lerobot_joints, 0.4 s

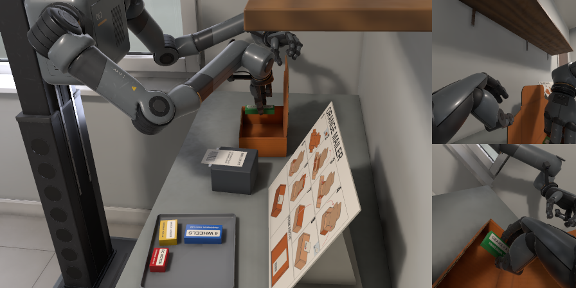R joints 46 12 -48 86 60 -70 -38, 528 136 103, 11 1 -99, -11 99 -1, 31, tips 17 24 123, 26 71 124, 6 71 124, -14 42 56. L joints 12 28 19 90 103 -70 -29, 597 277 215, 16 -85 -50, -77 21 -60, 34, tips 17 -22 123, 26 -72 125, 6 -72 125, -13 -40 67. Torso joints 700. Base. Camera 674 -1239 778, -18 84 -50, 98 18 -5
{"right_j1.pos": 45.6, "right_j2.pos": 11.8, "right_j3.pos": -48.1, "right_j4.pos": 86.2, "right_j5.pos": 59.7, "right_j6.pos": -70.3, "right_j7.pos": -37.6, "right_grip.pos": 32, "right_thumb_x.pos": 16.6, "right_thumb_y.pos": 23.7, "right_thumb_z.pos": 123.0, "right_index_x.pos": 25.7, "right_index_y.pos": 70.9, "right_index_z.pos": 124.1, "right_middle_x.pos": 5.6, "right_middle_y.pos": 70.8, "right_middle_z.pos": 124.2, "right_ring_x.pos": -13.5, "right_ring_y.pos": 42.5, "right_ring_z.pos": 56.4, "left_j1.pos": 12.1, "left_j2.pos": 28.4, "left_j3.pos": 18.8, "left_j4.pos": 90.5, "left_j5.pos": 103.3, "left_j6.pos": -69.7, "left_j7.pos": -28.5, "left_grip.pos": 35, "left_thumb_x.pos": 16.7, "left_thumb_y.pos": -21.6, "left_thumb_z.pos": 123.3, "left_index_x.pos": 25.8, "left_index_y.pos": -72.0, "left_index_z.pos": 124.7, "left_middle_x.pos": 5.6, "left_middle_y.pos": -71.8, "left_middle_z.pos": 124.5, "left_ring_x.pos": -13.1, "left_ring_y.pos": -40.5, "left_ring_z.pos": 67.0, "t1.pos": 699.7, "forward.pos": 0.0, "left.pos": 0.0, "turn_left.pos": 0.0}

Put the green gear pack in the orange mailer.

{"right_j1.pos": 47.8, "right_j2.pos": 11.4, "right_j3.pos": -50.9, "right_j4.pos": 84.3, "right_j5.pos": 60.3, "right_j6.pos": -67.4, "right_j7.pos": -36.4, "right_grip.pos": 16, "right_thumb_x.pos": 18.5, "right_thumb_y.pos": 41.4, "right_thumb_z.pos": 118.2, "right_index_x.pos": 24.7, "right_index_y.pos": 62.7, "right_index_z.pos": 122.2, "right_middle_x.pos": 5.6, "right_middle_y.pos": 61.3, "right_middle_z.pos": 121.3, "right_ring_x.pos": -13.4, "right_ring_y.pos": 42.5, "right_ring_z.pos": 56.3, "left_j1.pos": 12.1, "left_j2.pos": 28.4, "left_j3.pos": 18.8, "left_j4.pos": 90.4, "left_j5.pos": 103.4, "left_j6.pos": -69.8, "left_j7.pos": -28.5, "left_grip.pos": 35, "left_thumb_x.pos": 16.7, "left_thumb_y.pos": -21.5, "left_thumb_z.pos": 123.3, "left_index_x.pos": 25.4, "left_index_y.pos": -72.5, "left_index_z.pos": 124.7, "left_middle_x.pos": 5.6, "left_middle_y.pos": -71.8, "left_middle_z.pos": 124.5, "left_ring_x.pos": -13.0, "left_ring_y.pos": -40.5, "left_ring_z.pos": 67.3, "t1.pos": 699.2, "forward.pos": 0.0, "left.pos": 0.0, "turn_left.pos": 0.0}
